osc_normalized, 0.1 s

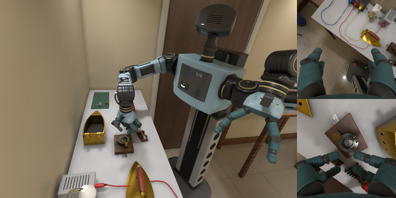R 447 -52 77, -9 -7 -99, 60 -80 0, 26, tips 18 -21 109, 19 21 109, -19 21 109, -19 -21 109. L 316 377 317, 42 8 -90, 27 -96 4, 112, tips 19 66 131, 19 -66 131, -19 -66 131, -19 66 131. Base. Camera 720 496 583, -51 -73 -46, -84 53 10

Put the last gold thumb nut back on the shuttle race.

[-0.016, -0.173, 0.004, 0.002, 0.006, 0.049, 0.54, 0.000, 0.000, 0.000, 0.000, 0.000, 0.000, 0.000, 0.000, 0.000, 0.000, 0.000, 0.000, 0.000, -0.002, 0.001, 0.000, 0.000, 0.000, -1.00, 0.000, 0.000, 0.000, 0.000, 0.000, 0.000, 0.000, 0.000, 0.000, 0.000, 0.000, 0.000, 0.000, 0.000, 0.000]
